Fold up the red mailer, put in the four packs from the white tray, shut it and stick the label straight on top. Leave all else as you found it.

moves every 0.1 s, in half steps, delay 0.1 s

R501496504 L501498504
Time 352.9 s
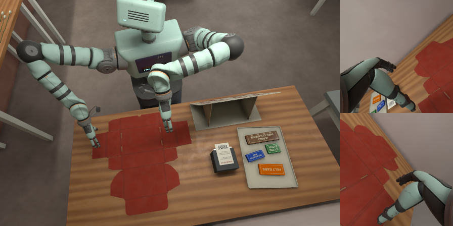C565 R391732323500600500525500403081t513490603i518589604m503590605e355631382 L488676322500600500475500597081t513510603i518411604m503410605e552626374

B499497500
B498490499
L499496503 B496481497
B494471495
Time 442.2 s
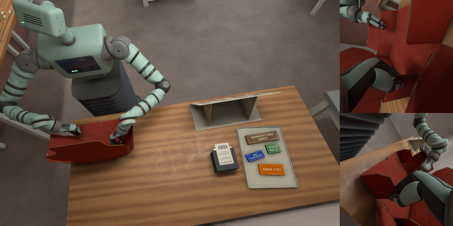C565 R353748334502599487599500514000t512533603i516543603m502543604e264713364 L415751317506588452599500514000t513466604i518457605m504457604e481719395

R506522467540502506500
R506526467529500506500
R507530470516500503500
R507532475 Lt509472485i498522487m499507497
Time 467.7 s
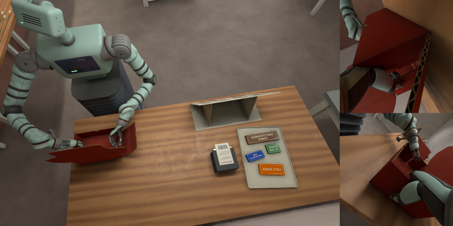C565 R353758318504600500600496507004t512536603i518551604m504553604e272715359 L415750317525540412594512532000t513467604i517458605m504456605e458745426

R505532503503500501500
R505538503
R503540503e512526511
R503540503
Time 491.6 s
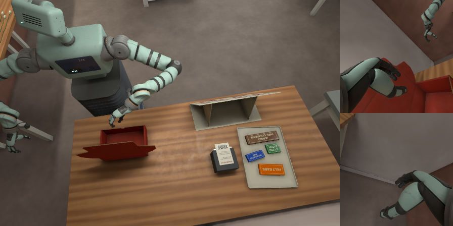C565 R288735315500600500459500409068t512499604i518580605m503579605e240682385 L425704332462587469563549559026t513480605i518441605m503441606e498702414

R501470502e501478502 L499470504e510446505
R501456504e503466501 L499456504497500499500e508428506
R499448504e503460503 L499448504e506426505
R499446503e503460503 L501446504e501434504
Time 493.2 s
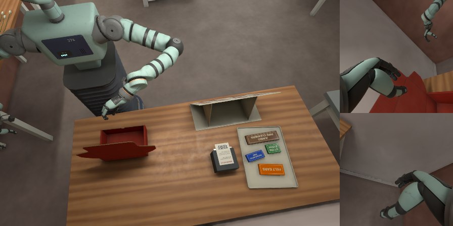C565 R288712315500600500459500409068t512499604i518580605m503579605e241660386 L425681332462587469563549560026t513480605i518441605m503441606e500667417

B500503500
B500508500
B500515499
B500521499
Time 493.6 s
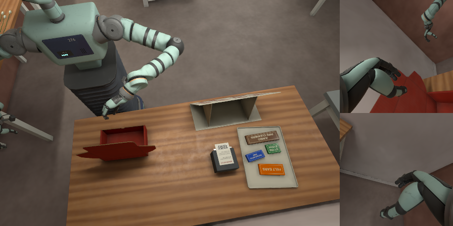C565 R289712316500600500459500409068t512499604i518580605m503579605e243660387 L427680333462587469564549560026t513480605i518441605m503441606e501667417

B500526499
B501532499
B501537499
B501542498
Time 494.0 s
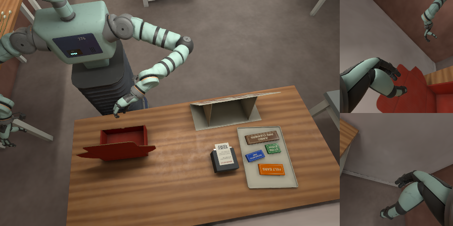C565 R302712318500600500458500409068t512499604i518580605m503579605e254660389 L440680334462587469564549559026t513480605i518441605m503441606e512667418

B500547498
B500551498
B501555498
B501559498
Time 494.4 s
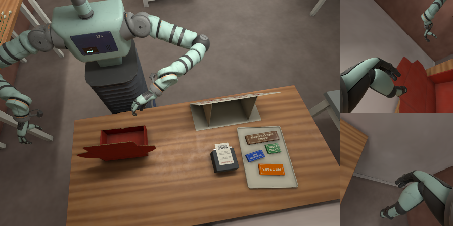C565 R322712321500600500458500409068t512499604i518580605m503579605e274660392 L460680337462587469564549559026t513480605i518441605m503441606e533667420

B501562498
B501565497
B501568497
B501569498
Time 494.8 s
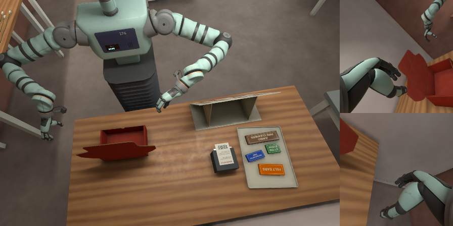C565 R349712325500600500457500410068t512499604i518580605m503579605e301660397 L488680340461587470564549559026t513480605i518441605m503441606e560667423

B501570498
B501572497
B501572497
B501572497
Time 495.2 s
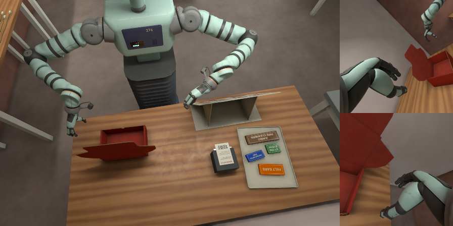C565 R380711330500600500456500410068t512499604i518580605m503579605e332660401 L518680343461587470565549558026t513480605i518441605m503441606e591667425

B501570497
B501570497
B501568498
B501566498
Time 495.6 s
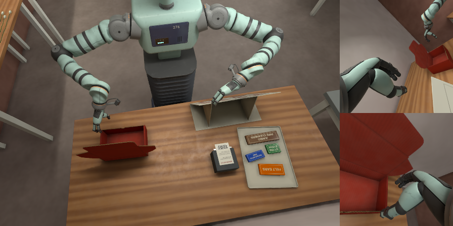C565 R411711334500600500455500410068t512499604i518580605m503579605e363660406 L549680346461587470565549557026t513480605i518441605m503441606e622667427

B501563498
B501560497
B501557497
B501553498
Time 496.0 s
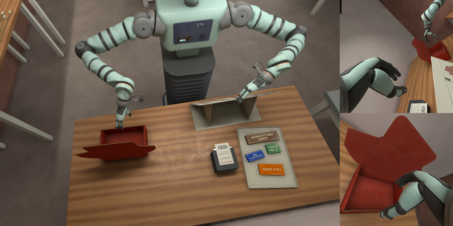C565 R438711337500600500455500411068t512499604i518580605m503579605e391660410 L576680348460587470566549557026t513480605i518441605m503441606e650667429

B501549499
B500544499
B500538498
B501533498
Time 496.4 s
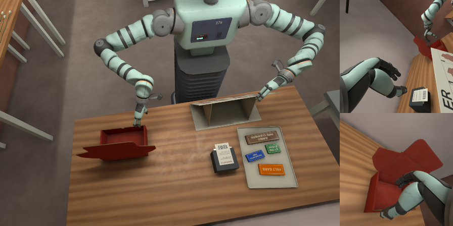C565 R458711339499600500454500411068t512499604i518580605m503579605e413660413 L597680350460587471566550557026t513480605i518441605m503441606e672667431

B501528499
B500523499
B500517499
B500511500
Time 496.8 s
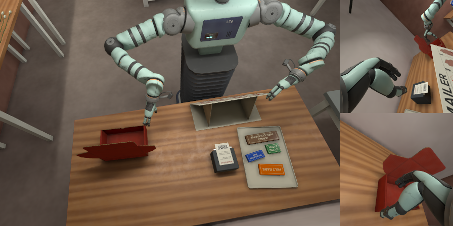C565 R469711341500600500454500411068t512499604i518580605m503579605e425660414 L608680351460587471566549556026t513480605i518441605m503441606e685667431

hold
hold
hold
hold
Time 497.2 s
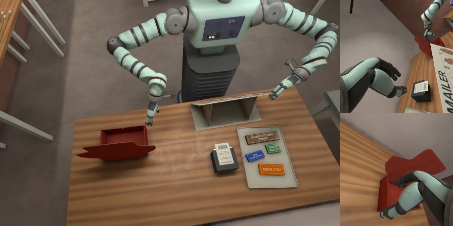C565 R471711341500600500454500411068t512499604i518580605m503579605e428660415 L609680351460587471566549556026t513480605i518441605m503441606e688667432

hold
hold
hold
hold
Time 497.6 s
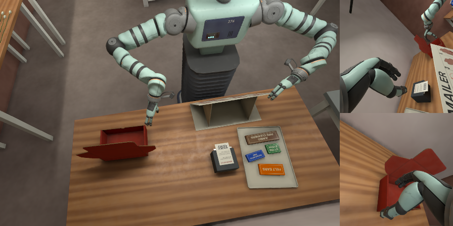C565 R471711341500600500454500411068t512499604i518580605m503579605e428660415 L609680351460587471566549556026t513480605i518441605m503441606e688667432

hold
hold
B500500503
B500500510
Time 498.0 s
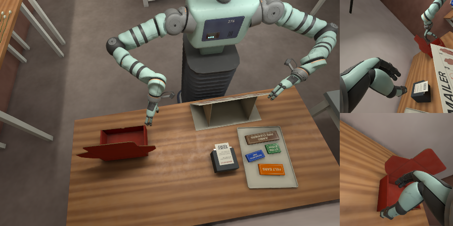C565 R471711341500600500454500411068t512499604i518580605m503579605e428660415 L609680351460587471566549556026t513480605i518441605m503441606e688667432

B501501519
B501502527
B501502535
B501502543
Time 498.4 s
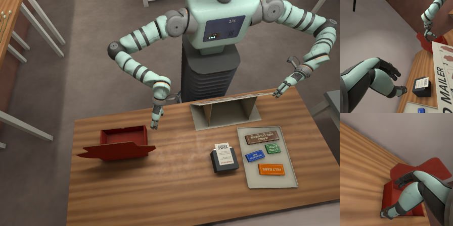C565 R479712335500600500460500408068t512499604i518580605m503579605e431660408 L617680355462587468562549561026t513480605i518441605m503441606e689667439

B501502550
B501503555
B501503561
B501504567
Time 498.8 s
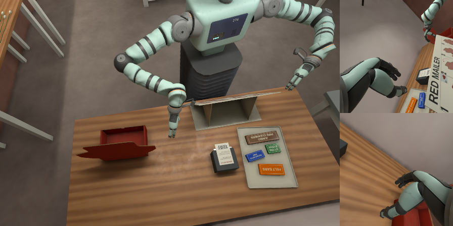C565 R501711324500600500475500403068t512499604i518580605m503579605e441660389 L633680365468587463552549570026t513480605i518441605m503441606e692667458

B502504571
B502504575
B502504578
B502504579
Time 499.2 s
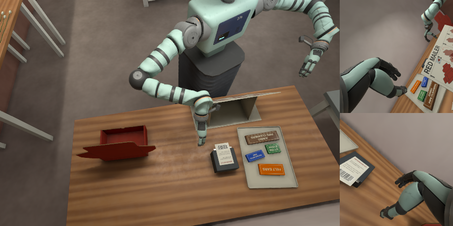C565 R534711314500600500498500400068t512499604i518580605m503579605e460660365 L654680384477587456535549580026t513480605i518441605m503441606e690667487

B502504580
B501504581
B501504579
B502504578
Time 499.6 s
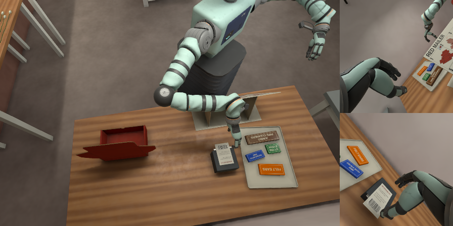C565 R571711313500600500522500403068t512499604i518580605m503579605e488660343 L670680410488587452514549586026t513480605i518441605m503441606e680667519

B502504575
B502504571
B501504567
B501503562
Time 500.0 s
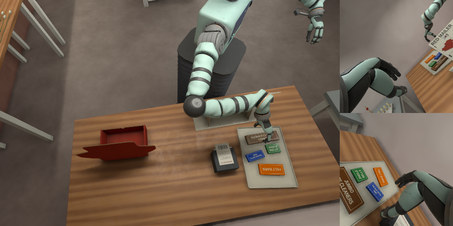C565 R606711319500600500544500410068t512499604i518580605m503579605e518660330 L680680437500587451494549587026t513480605i518441605m503441606e664667545

B501503557
B501502550
B501502542
B501502535
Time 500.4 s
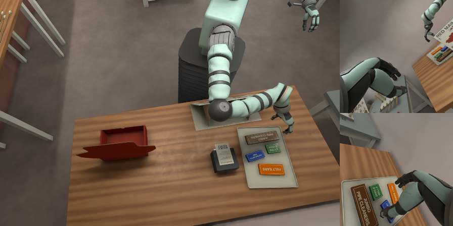C565 R629711329500600500558500419068t512499604i518580605m503579605e542660325 L683680457508587451480549585026t513480605i518441605m503441606e648666562

B501501527
B501501519
B500501511
hold
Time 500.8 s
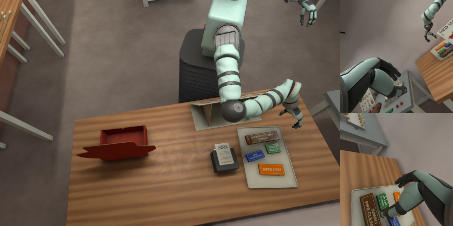C565 R639711335500600500564500423068t512499604i518580605m503579605e554660324 L683680467512587452473549583026t513480605i518441605m503441606e639667570

hold
hold
hold
hold
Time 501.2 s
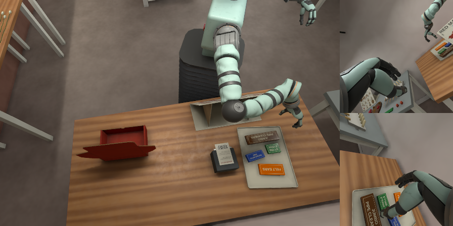C565 R639711335500600500565500424068t512499604i518580605m503579605e555660324 L683680467512587452473549583026t513480605i518441605m503441606e638667570

hold
hold
hold
R491506492500508500500
R481516481500518500500
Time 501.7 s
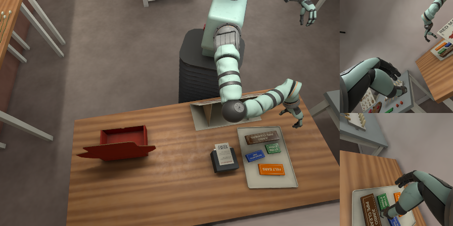C565 R639711335500600500565500424068t512499604i518580605m503579605e555660324 L683680467512587452473549583026t513480605i518441605m503441606e638667570

R468530464500530500500
R457544451500542500500
R453552445499548498500
R454560447497548499500
